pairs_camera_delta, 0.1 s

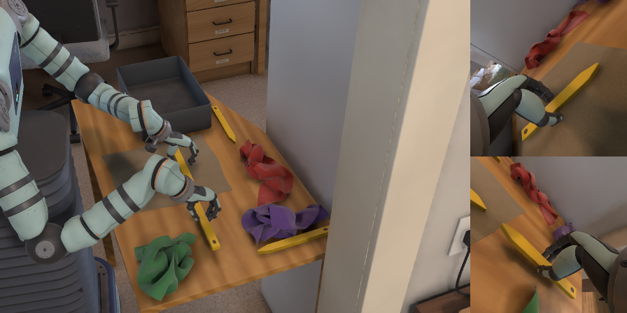R -78 147 1460, 0 78 63, 94 -22 26, 15, tips 12 24 104, 18 51 105, 3 51 105. L -147 18 1668, 0 78 63, -94 22 -27, 34, tips 12 -16 104, 17 -62 105, 3 -62 105. Base. Camera 1877, 0 -78 -63

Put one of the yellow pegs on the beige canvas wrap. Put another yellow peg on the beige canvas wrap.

R: position x=+0 y=+0 z=+0 grip=-15 thumb thumb_x=+1 thumb_y=+19 thumb_z=-6 index index_x=-1 index_y=-11 index_z=-4 middle middle_x=+1 middle_y=-7 middle_z=-3 | L: position x=+0 y=-8 z=-6 grip=+1 thumb thumb_x=+0 thumb_y=+0 thumb_z=+0 index index_x=+0 index_y=-1 index_z=+0 middle middle_x=+0 middle_y=-1 middle_z=+0
